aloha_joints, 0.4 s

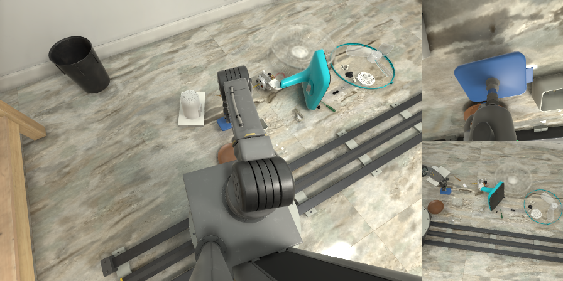R joints 7 91 -9 69 26 21 -42, 534 -118 63, 1 0 -100, 18 -98 0, 0. Torso joints 24. Base. Camera -2 136 1057, 40 -11 -91, -27 -96 0
[0.129, 1.582, -0.160, 1.213, 0.453, 0.375, -0.737, 0.00, 0.024, 0.000, 0.000, 0.000]

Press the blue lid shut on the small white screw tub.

[0.252, 1.388, -0.142, 1.418, 0.404, 0.364, -0.844, 0.00, 0.024, 0.000, 0.000, 0.000]
